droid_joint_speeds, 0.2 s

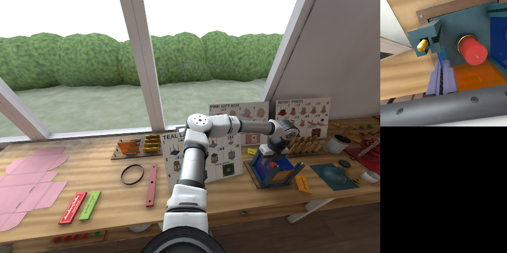R joints 7 96 97 89 84 83 -95, 594 -439 120, 0 0 -100, -1 -100 0, 2. Torso joints 670. Base. Head -7 39. Camera 255 -10 673, 77 -9 -63, -12 -99 0

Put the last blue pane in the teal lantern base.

[0.00, 0.00, 0.00, 0.00, 0.00, 0.00, 0.00, 0.84, 0.000, 0.000, 0.000, 0.00, 0.00, 0.00]
